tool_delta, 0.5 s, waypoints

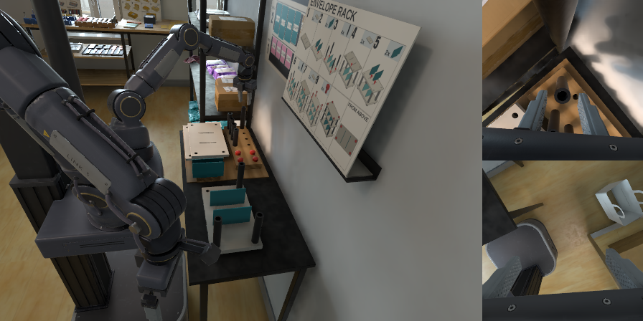R -99 530 287, 0 100 0, -14 0 -99, 110. L 69 579 1310, 9 99 14, 83 0 -55, 40. Base. Camera 772, 5 59 81, 100 -9 0

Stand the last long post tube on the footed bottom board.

R500500500 L487500583500501499500 B500500500
